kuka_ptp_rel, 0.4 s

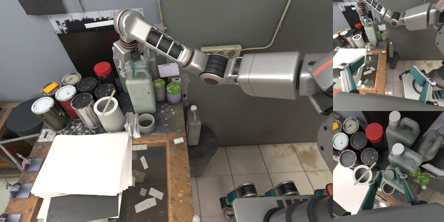R joints 65 31 -12 64 68 -140 89, 701 -583 287, 25 -28 -93, -74 -68 1, 46. L joints 60 33 -31 127 -113 99 -49, 410 36 422, 3 -82 -57, -97 11 -20, 144. Torso joints 325. Camera 516 79 828, 3 -61 -79, -100 3 -6

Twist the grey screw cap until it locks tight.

R: PTP_REL {A1 -1.14, A2 4.73, A3 3.35, A4 -1.24, A5 11.30, A6 6.45, A7 -41.48}
L: PTP_REL {A1 -0.06, A2 0.06, A3 0.04, A4 -0.04, A5 0.06, A6 -0.01, A7 -0.10}
